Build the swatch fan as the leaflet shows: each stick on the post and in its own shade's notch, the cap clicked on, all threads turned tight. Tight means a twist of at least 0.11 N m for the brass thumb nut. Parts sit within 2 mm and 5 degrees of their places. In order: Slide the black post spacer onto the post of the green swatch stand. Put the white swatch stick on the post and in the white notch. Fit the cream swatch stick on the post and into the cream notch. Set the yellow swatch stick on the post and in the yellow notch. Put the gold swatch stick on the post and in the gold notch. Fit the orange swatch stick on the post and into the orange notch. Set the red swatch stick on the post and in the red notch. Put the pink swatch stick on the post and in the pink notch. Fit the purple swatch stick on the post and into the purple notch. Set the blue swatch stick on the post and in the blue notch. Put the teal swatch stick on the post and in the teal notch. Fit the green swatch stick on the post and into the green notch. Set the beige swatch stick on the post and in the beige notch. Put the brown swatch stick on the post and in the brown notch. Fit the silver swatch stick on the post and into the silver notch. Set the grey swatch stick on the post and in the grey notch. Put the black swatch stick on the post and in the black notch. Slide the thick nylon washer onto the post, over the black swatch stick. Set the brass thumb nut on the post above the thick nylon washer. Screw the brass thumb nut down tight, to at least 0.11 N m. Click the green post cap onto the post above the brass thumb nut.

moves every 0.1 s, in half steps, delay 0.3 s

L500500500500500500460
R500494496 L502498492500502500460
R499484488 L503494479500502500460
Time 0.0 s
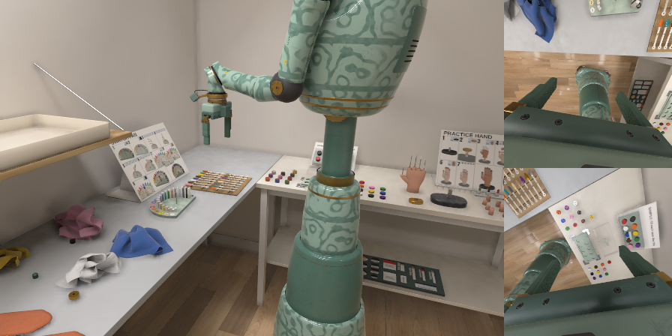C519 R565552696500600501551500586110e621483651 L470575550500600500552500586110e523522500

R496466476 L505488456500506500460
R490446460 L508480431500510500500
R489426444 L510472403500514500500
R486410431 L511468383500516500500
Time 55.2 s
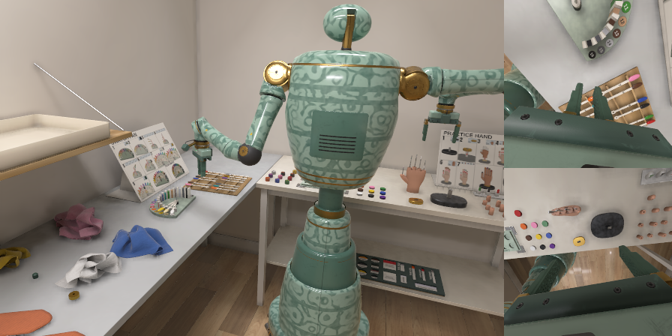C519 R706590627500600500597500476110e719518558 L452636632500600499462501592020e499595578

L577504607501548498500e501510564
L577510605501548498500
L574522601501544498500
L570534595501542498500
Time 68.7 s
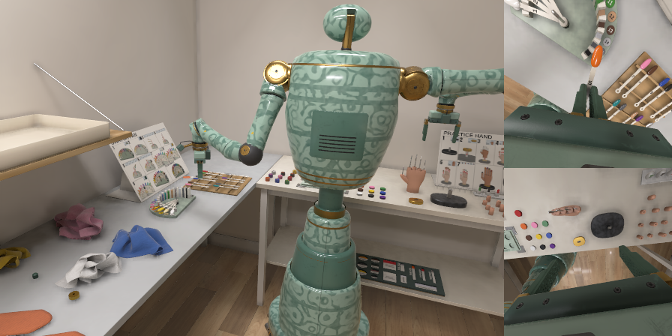C519 R706590627500600500597500476110e719518558 L440636612501600500479500598007e497591569

L419504442499464502500
L439504456499472502500
L462506473499482502500
L480508486499492502500
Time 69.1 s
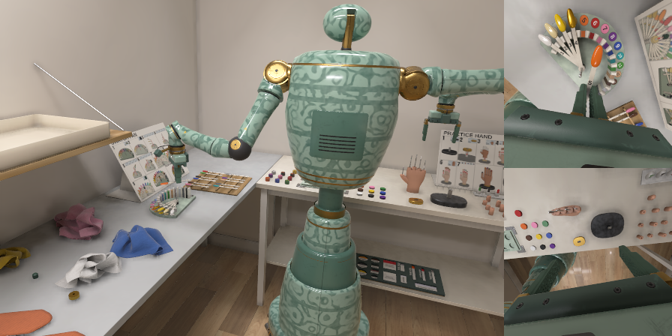C519 R706590627500600500597500476110e719518558 L419637596501600500447500585007e486586570

L494508495
hold
hold
hold
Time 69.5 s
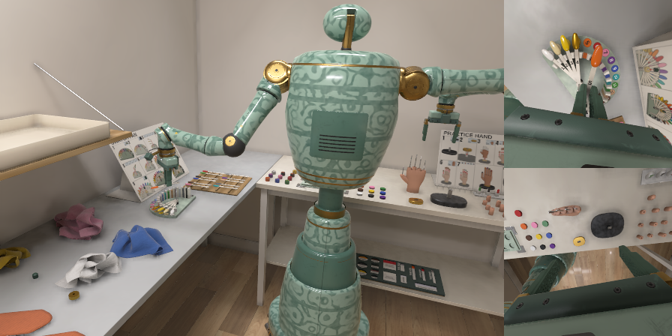C519 R706590627500600500597500476110e719518558 L415638594501600500442500582007e483584571

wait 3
L498500490500498500500
L497502479
L495504473
L496504476
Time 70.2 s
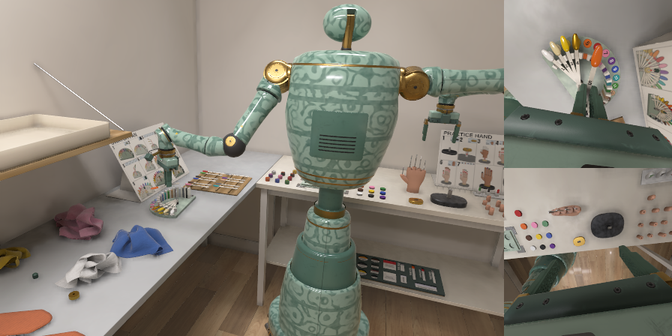C519 R706590627500600500597500476110e719518558 L415638594500600500442500582007e483584571

L498506486
L499510493
L500514500
L499516502
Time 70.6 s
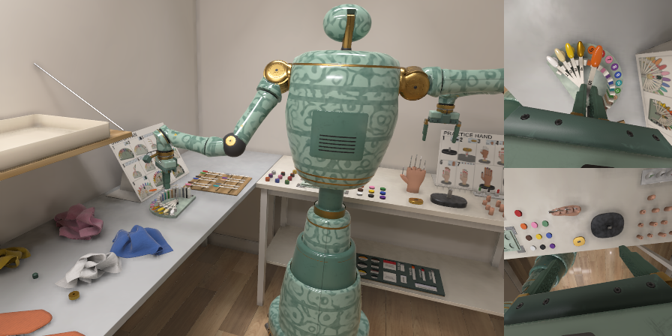C519 R706590627500600500597500476110e719518558 L414639589500600500442500581007e483583569

L500526500
L500536500
L500542500
L497540501
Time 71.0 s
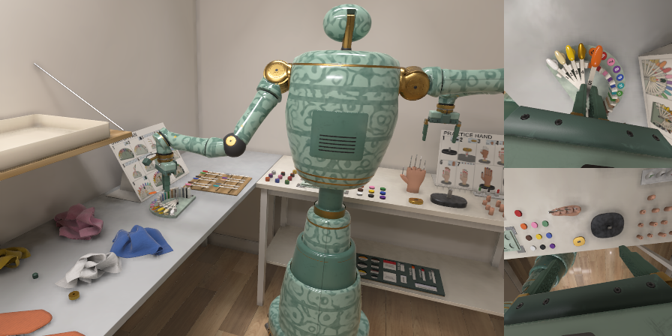C519 R706590627500600500597500476110e719518558 L414643588500600500442500581007e483584570

L498534499
L500526500499498502513
hold
L500504500500500500500
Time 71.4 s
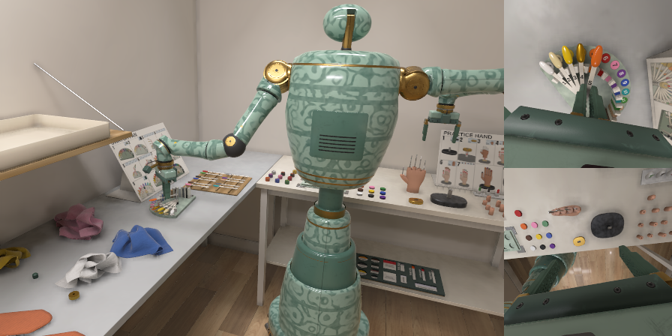C519 R706590627500600500597500476110e719518558 L414651588501600500442500581007e483585572

hold
L500498500
hold
hold
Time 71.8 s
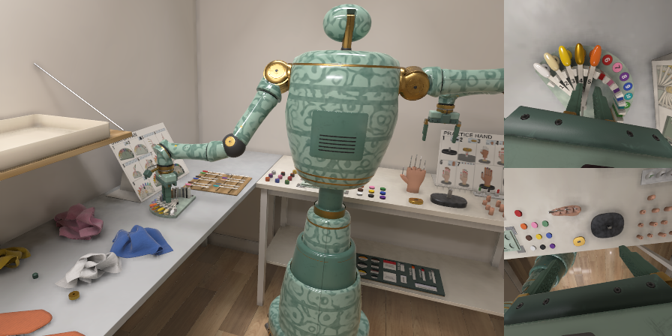C519 R706590627500600500597500476110e719518558 L414654588500600500441500581020e483585572

hold
hold
L501488498
L502472501
L505448509500502500500
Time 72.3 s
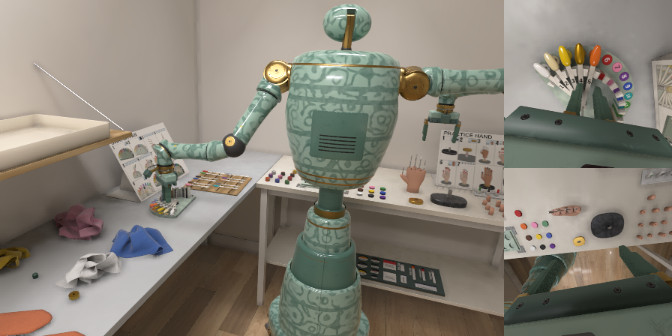C519 R706590627500600500597500476110e719518558 L414653588500600500441500581020e483585572

L509432522500506500500
L521434550500512500500e508508506
L531448579500520500500e508514521
L539468605501526498500e504516533
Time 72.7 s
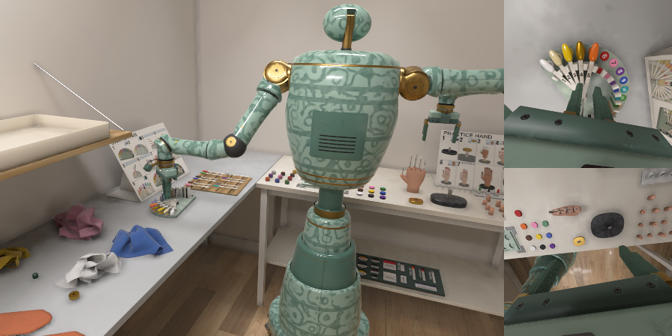C519 R706590627500600500597500476110e719518558 L416642591499600500444500583020e484585570

L546486619501530498500e503518541
L547498624501530498500
L547500624500530500500
L546500623500530500500
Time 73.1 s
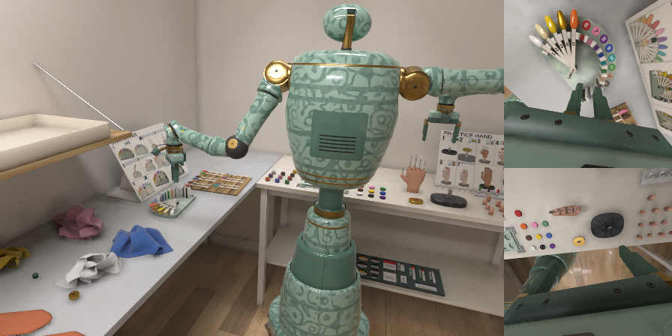C519 R706590627500600500597500476110e719518558 L423636610500600500458500591020e486588576

L548500622501532498500
L548500622501532498500e493506570
L546500622501530498500e495504575
L546498623500530500500
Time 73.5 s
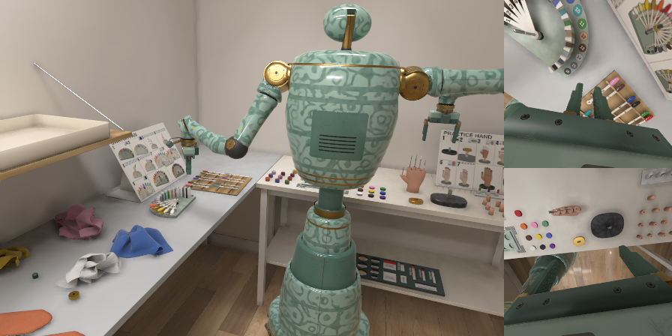C519 R706590627500600500597500476110e719518558 L433636636500600500479500598020e485590587

L546500622500530500500
L546504622501530498500
L545508621503530499500
L544520618503528499500
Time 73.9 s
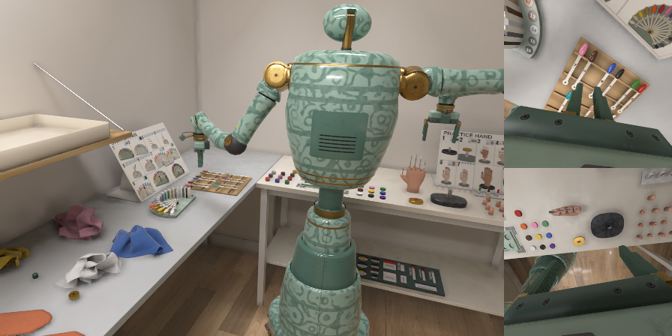C519 R706590627500600500597500476110e719518558 L444636665500600499504501600020e483590604

L542536608502526501500
L531554583502520501500
L518562555503514499500
L510554527
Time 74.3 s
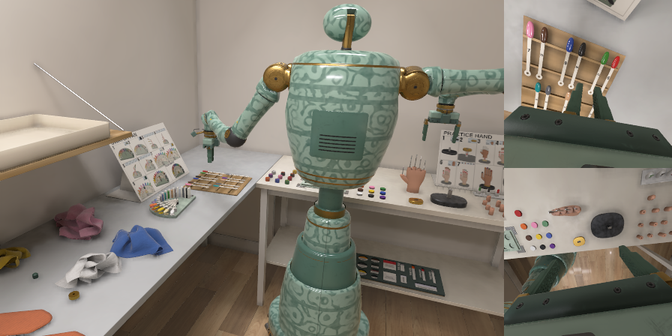C519 R706590627500600500597500476110e719518558 L452641687500600499522501597020e483586622

L503538508
L500518500502500501500
L501506498
hold
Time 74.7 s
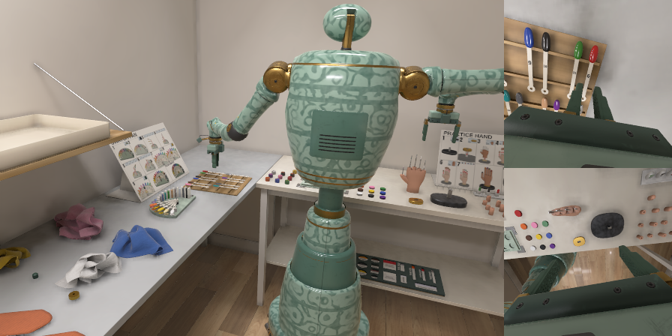C519 R706590627500600500597500476110e719518558 L455651694500600500529500596020e485584629

hold
hold
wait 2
L499512497
L499524497
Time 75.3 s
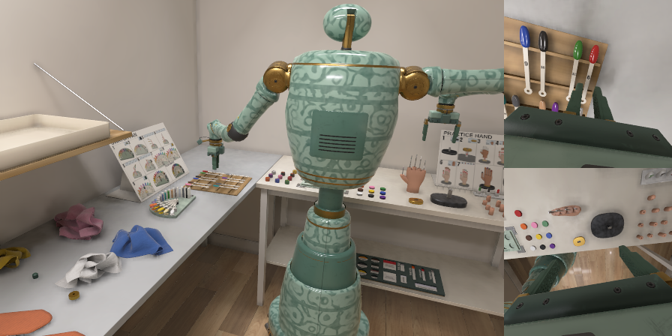C519 R706590627500600500597500476110e719518558 L455652694500600500529500596020e485584629

L499528497500502500500
L499524497
L499516497
L500506500500500500486
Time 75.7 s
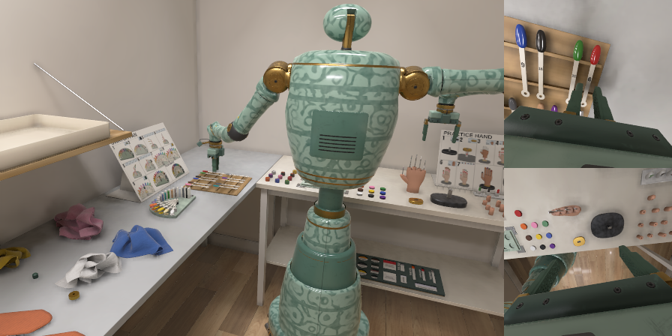C519 R706590627500600500597500476110e719518558 L455657693500600500529500596020e485584630

hold
L497500501
hold
hold
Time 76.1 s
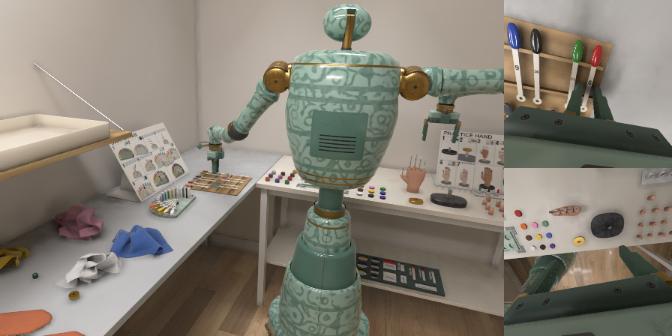C519 R706590627500600500597500476110e719518558 L455658693500600500529500596020e485584631

hold
hold
hold
L500498500500500500497
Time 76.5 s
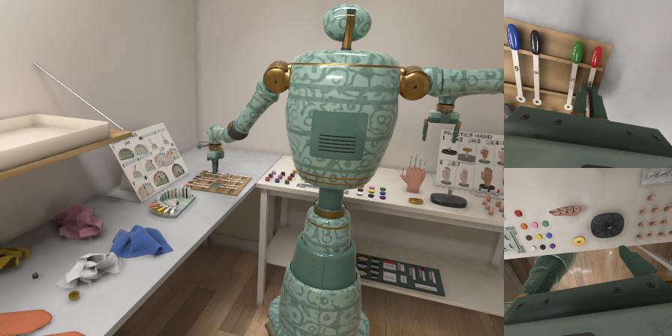C519 R706590627500600500597500476110e719518558 L454658694500600500529500596007e485583631

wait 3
L501488498
L499474497
L498452495
L495432487500498500500
L489420468500494500500
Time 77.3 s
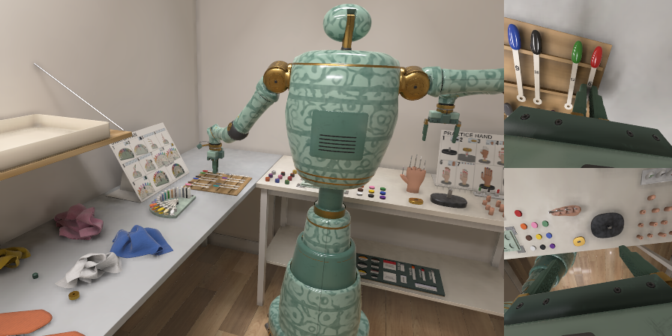C519 R706590627500600500597500476110e719518558 L454656693500600500529500596007e485584630

L480422444498490499500
L470442419498484499500
L460466397498480499500
L455486386498478499500
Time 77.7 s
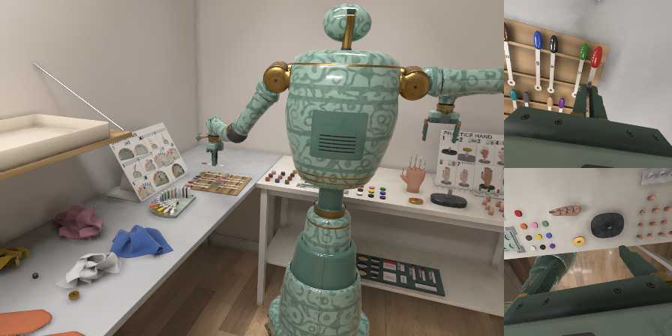C519 R706590627500600500597500476110e719518558 L453642689499600501527500596007e483586622

L454496381500476500500
L453500380500476500500
L453500380498476499500
L454500383498478499500
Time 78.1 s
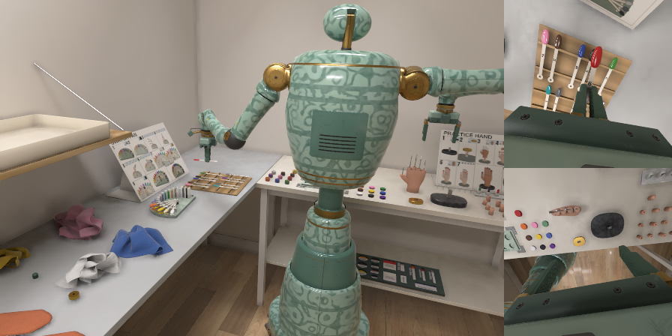C519 R706590627500600500597500476110e719518558 L444636668500600500513500599007e482590605

L453500385498478499500
L455502386498478499500
L455500386500476500500
L454500383499476502500
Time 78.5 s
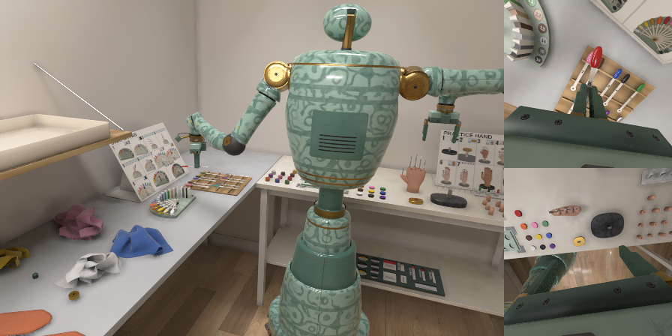C519 R706590627500600500597500476110e719518558 L434636643500600501496499600007e483589589

L453500385499478502500
L456502391498480499500e501488461
L458502396498480499500
L467504416499482502500
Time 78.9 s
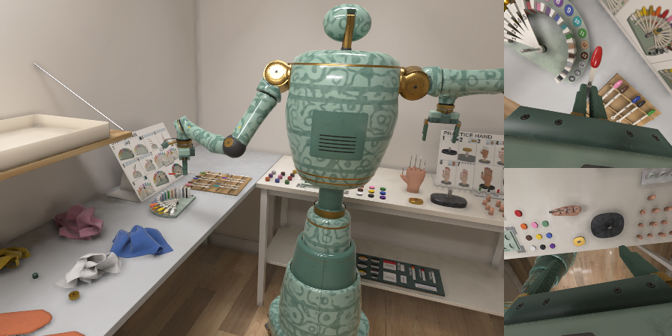C519 R706590627500600500597500476110e719518558 L425636619500600501479500598007e483587576

L474504437499488502500
L484508464499492502500
L492508483
L498506495
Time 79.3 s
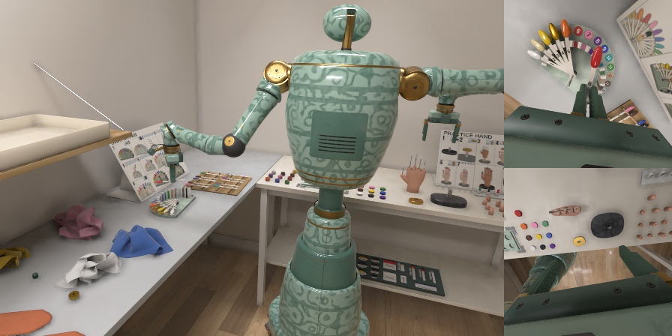C519 R706590627500600500597500476110e719518558 L417637599500600501465500594007e483584571

hold
hold
hold
hold
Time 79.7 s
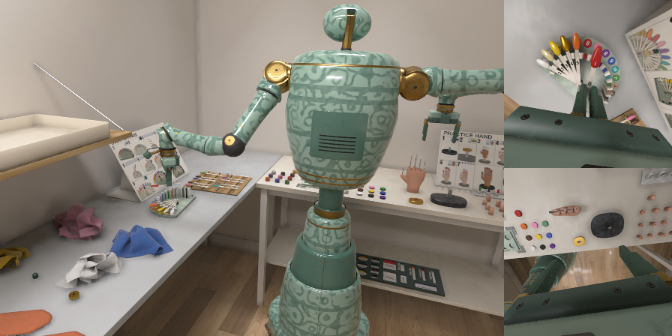C519 R706590627500600500597500476110e719518558 L415638596500600500463500593007e483584570

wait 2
L496502489
L490504480
L486504473
L488502474
L492506485
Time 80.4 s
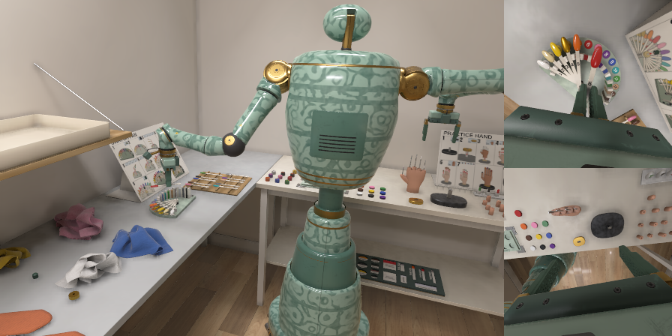C519 R706590627500600500597500476110e719518558 L414639594500600500463500593007e482583570

L498510495
L500514500
L500518500
L499526502
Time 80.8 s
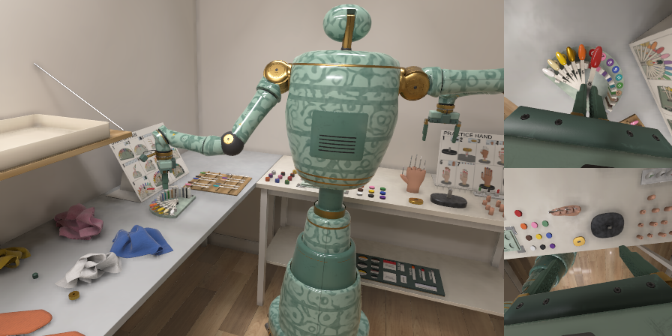C519 R706590627500600500597500476110e719518558 L413640590500600500463500593007e481582569

L500534500
L500538500
L498538499
L497532501
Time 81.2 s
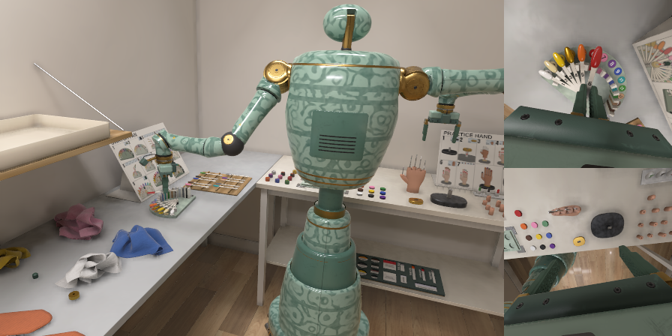C519 R706590627500600500597500476110e719518558 L413646590500600500463500593007e482583570

L500524500500500500514
hold
hold
hold
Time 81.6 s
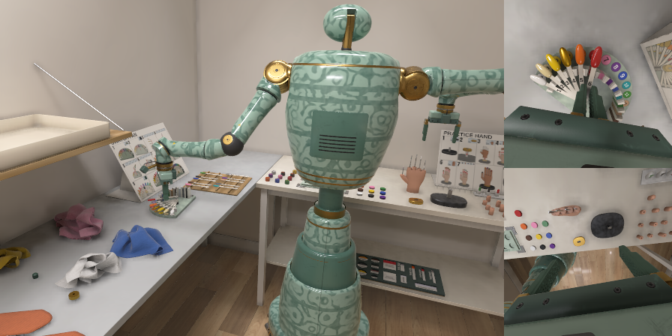C519 R706590627500600500597500476110e719518558 L413653590500600500463500593021e481584572

hold
L500486500
L499470502
L505448509500504500500
L513432524500508500500
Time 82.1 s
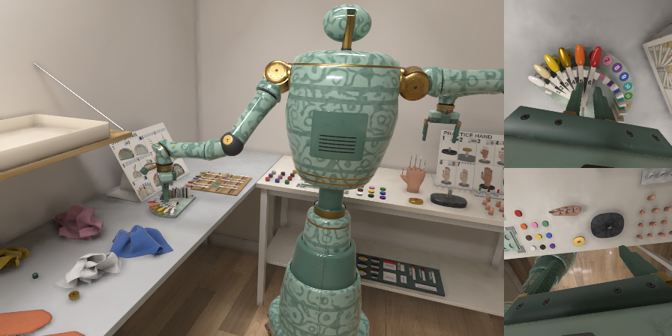C519 R706590627500600500597500476110e719518558 L413653590500600500463500593021e481584572

L528436553500520500500e513508502
L543450582501530498500
L554472605499538497500
L558490616498540499500
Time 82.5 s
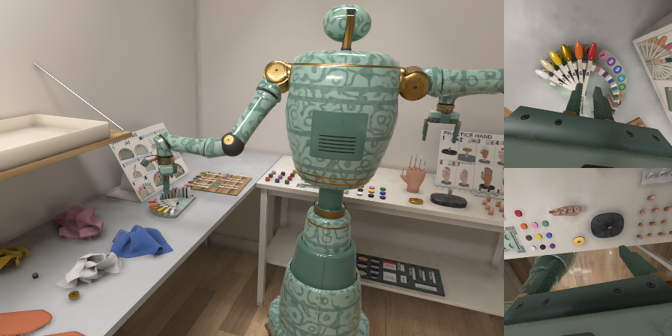C519 R706590627500600500597500476110e719518558 L414641594499600500467500594021e483584570

L562500622500542500500
L562508622501544498500e503520550
L559522619501542498500e504520557
L553534612501540498500e504516557
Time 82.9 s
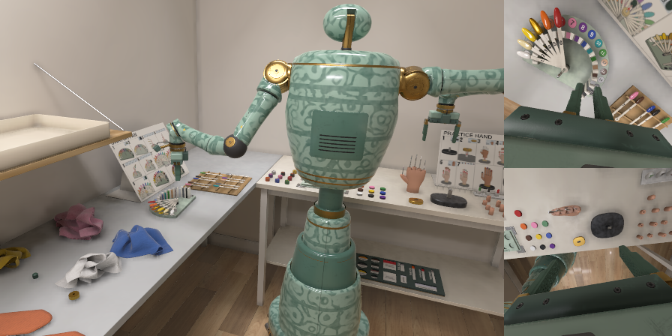C519 R706590627500600500597500476110e719518558 L425636616499600500494500600021e485587576

L541550586501530498500
L527560555500520500500
L514554527502510501500
L505538509
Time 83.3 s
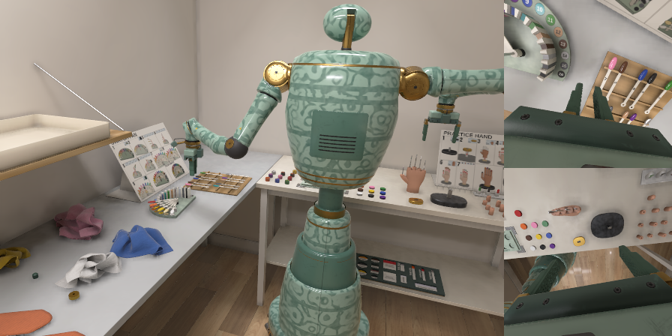C519 R706590627500600500597500476110e719518558 L437642639500600500523500597021e486591587

L500520500
hold
hold
hold
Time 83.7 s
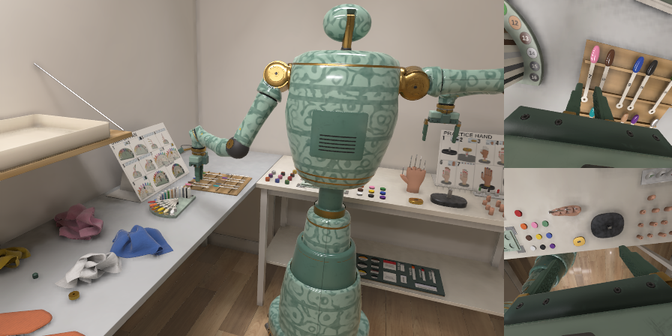C519 R706590627500600500597500476110e719518558 L440652644500600500529500596021e487592590

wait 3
L502512501
L502524501
L502530501
L500528500
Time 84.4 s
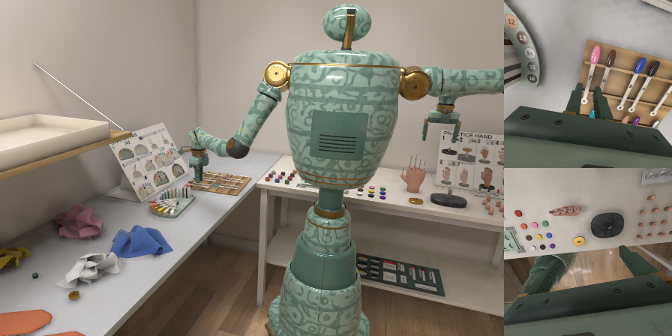C519 R706590627500600500597500476110e719518558 L440652644500600500529500596021e487592590

L500516500
L500504500500500500486
L498500499
hold
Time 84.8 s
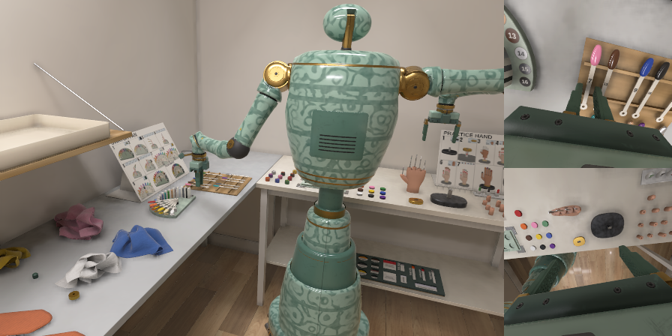C519 R706590627500600500597500476110e719518558 L440658645500600500529500596021e487592591

L497500501500500500497
hold
L500500500
hold
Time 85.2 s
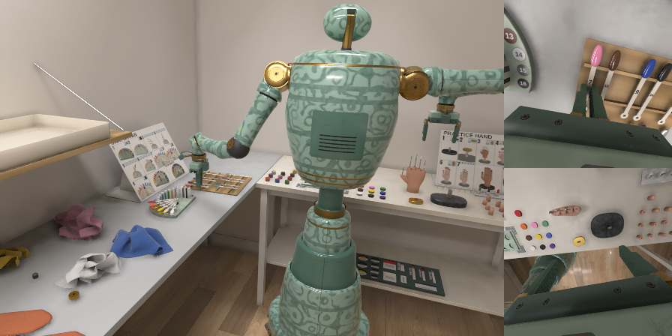C519 R706590627500600500597500476110e719518558 L440658645500600500529500596007e487592591

L501498498
L500488500
L500474500
L498452495
L495432487500498500500
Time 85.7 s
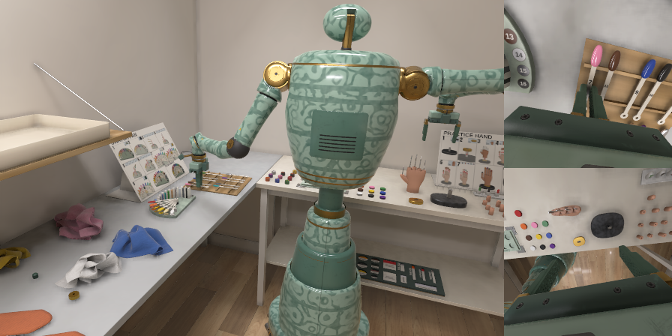C519 R706590627500600500597500476110e719518558 L440657645500600500529500596007e487592591

L486420469500492500500
L476422449498486499500
L461442424498480499500
L450466404500476500500
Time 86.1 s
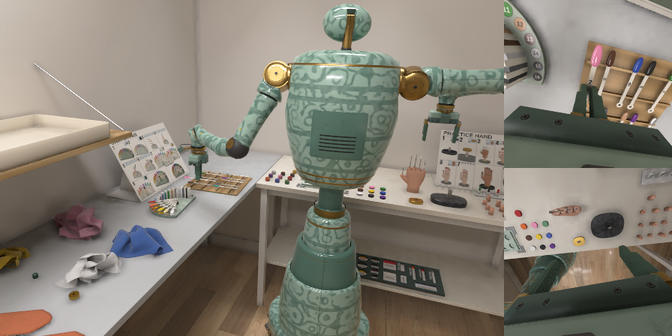C519 R706590627500600500597500476110e719518558 L438645642500600500527500596007e486591587

L445486392501472498500e499486455
L442494389500470500500e499486460
L445500392500472500500e495484464
L449502398500474500500e491482467
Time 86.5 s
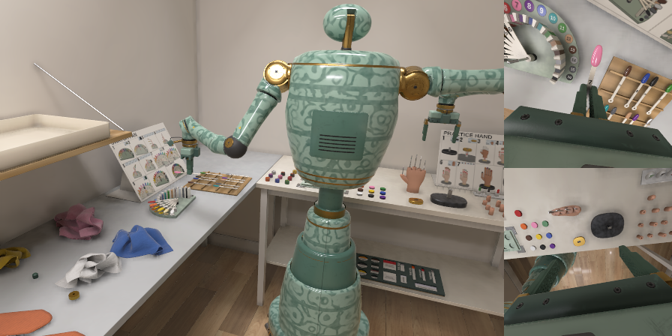C519 R706590627500600500597500476110e719518558 L429636623500600500510500599007e484588578

L457504418500478500500e491486478
L467506438497484501500
L482508463497490501500
L492508483
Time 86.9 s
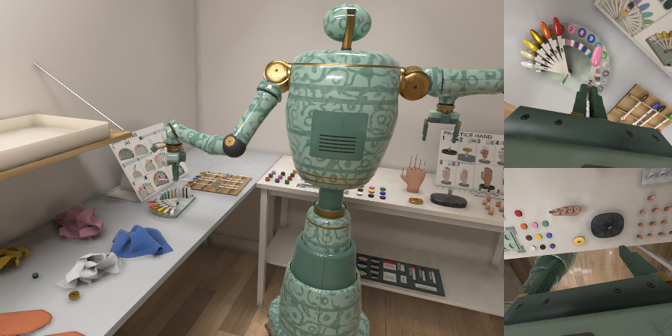C519 R706590627500600500597500476110e719518558 L417637601501600501490499599007e483584571

L496506494
hold
hold
hold
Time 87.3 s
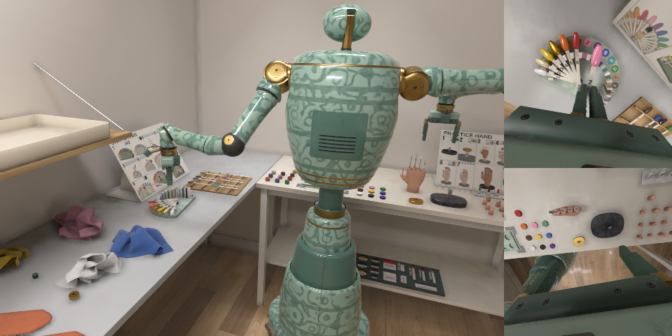C519 R706590627500600500597500476110e719518558 L416638597500600500487500599007e482583570

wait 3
L495500491
L488502483
L483502479
L485502480
L491506487
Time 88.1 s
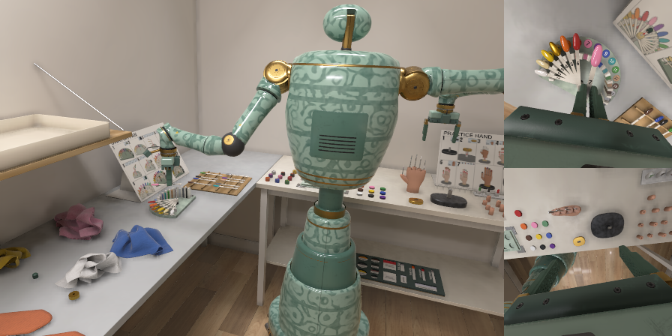C519 R706590627500600500597500476110e719518558 L415639596500600500487500599007e482583570

L495510496
L500514500
L500518500
L500526500
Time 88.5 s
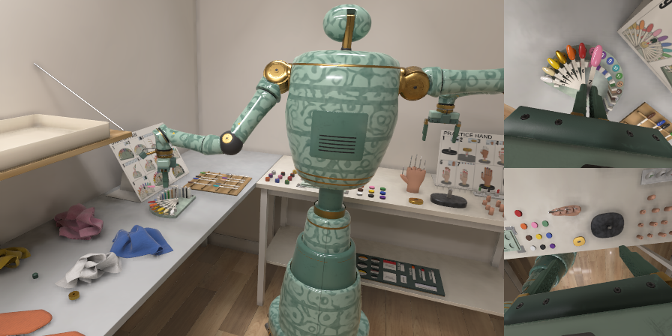C519 R706590627500600500597500476110e719518558 L412640593500600500487500599007e480582570

L500532500
L500536500
L500536500
L500532500
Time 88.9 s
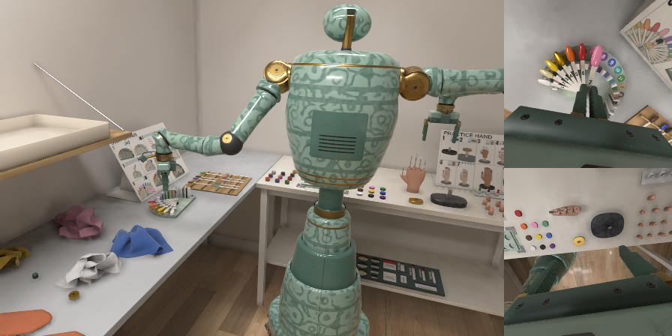C519 R706590627500600500597500476110e719518558 L413644593500600500487500599007e480583571

L500524500500498500514
hold
hold
hold
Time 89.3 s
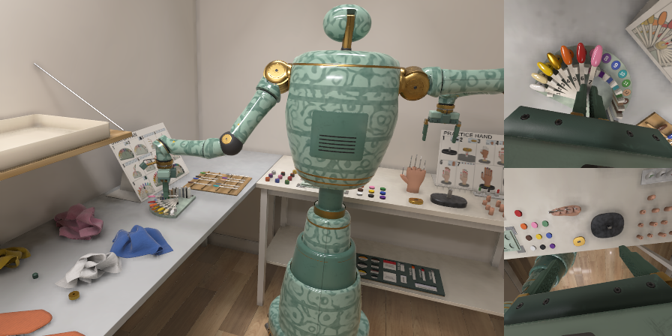C519 R706590627500600500597500476110e719518558 L413652593501600500487500599007e480583573

hold
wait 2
L500486500
L502470501
L509448509502502501500
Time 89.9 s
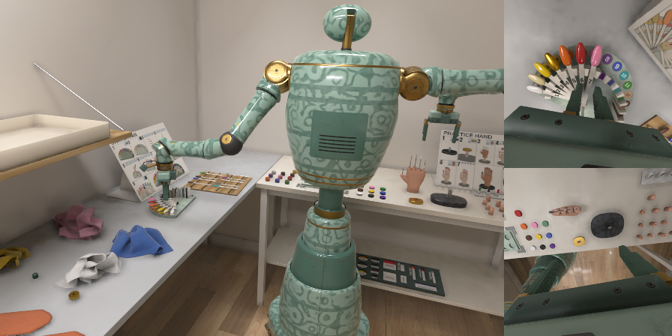C519 R706590627500600500597500476110e719518558 L413652593500600500486500599021e480583573

L521436521500504500500
L544440547500508500500
L566454571500512500500e534522503
L582476588500514500500e538528513
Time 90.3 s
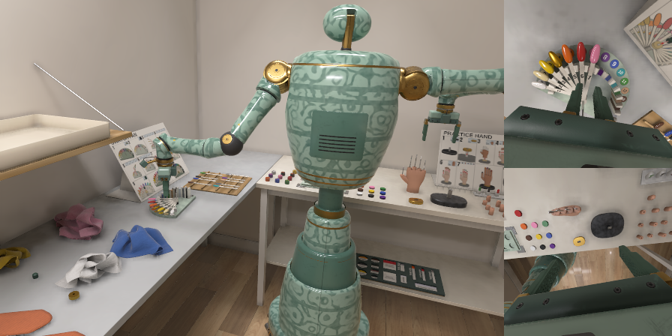C519 R706590627500600500597500476110e719518558 L414643595500600500487500599021e482583570

L589492597499516497500e534528521
L593500602499518497500e532528526
L593500602501518498500e529526532
L594502600501516498500e528524535
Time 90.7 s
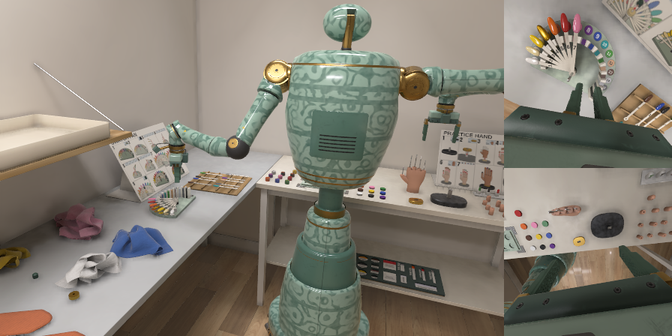C519 R706590627500600500597500476110e719518558 L427636609499600500496500600021e489588572

L592502601501516498500e522524542
L593502602501516498500e522522548
L593502602501516498500e521520554
L591504598501516498500e521518559
